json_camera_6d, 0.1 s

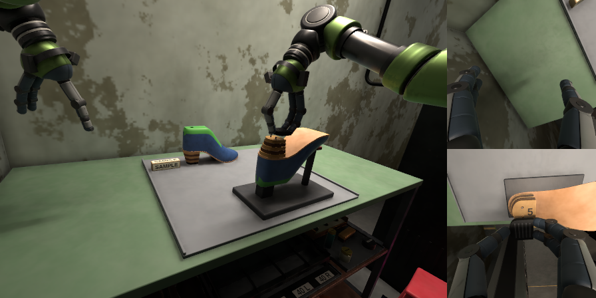R 141 -53 518, -8 94 34, 84 -12 52, 36, tips 0 -28 145, 12 26 146, -12 26 146. L -374 -75 470, -23 83 50, 96 29 -4, 126, tips 0 75 145, 12 -74 147, -12 -74 147. Base. Camera 342, 9 -94 -33
{"right": {"position": [0.141, -0.053, 0.518], "rotation": [-0.530, -0.329, 0.782, 0.845, -0.120, 0.522], "gripper": 0.036, "thumb": [0.000, -0.028, 0.145], "index": [0.012, 0.026, 0.146], "middle": [-0.012, 0.026, 0.146]}, "left": {"position": [-0.374, -0.075, 0.470], "rotation": [0.176, -0.474, 0.862, 0.957, 0.289, -0.037], "gripper": 0.126, "thumb": [0.000, 0.075, 0.145], "index": [0.012, -0.074, 0.147], "middle": [-0.012, -0.074, 0.147]}, "base": [0.000, 0.000, 0.000]}

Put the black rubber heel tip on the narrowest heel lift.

{"right": {"position": [0.137, -0.057, 0.536], "rotation": [-0.530, -0.324, 0.783, 0.845, -0.129, 0.519], "gripper": 0.021, "thumb": [0.000, -0.021, 0.143], "index": [0.012, 0.021, 0.145], "middle": [-0.012, 0.020, 0.145]}, "left": {"position": [-0.374, -0.075, 0.471], "rotation": [0.176, -0.475, 0.862, 0.957, 0.288, -0.037], "gripper": 0.126, "thumb": [0.000, 0.075, 0.145], "index": [0.012, -0.074, 0.147], "middle": [-0.012, -0.074, 0.147]}, "base": [0.000, 0.000, 0.000]}
